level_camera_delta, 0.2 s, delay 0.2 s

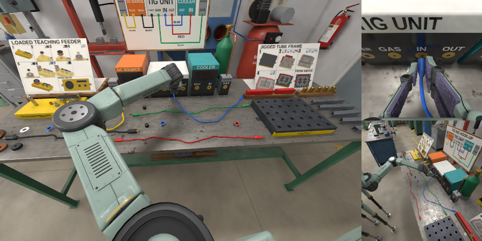R -43 419 696, -4 71 70, 100 0 6, 15. Base. Camera 501, 0 70 72, 100 0 0

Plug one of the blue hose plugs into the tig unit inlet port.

R498501508500500500485 B500500500
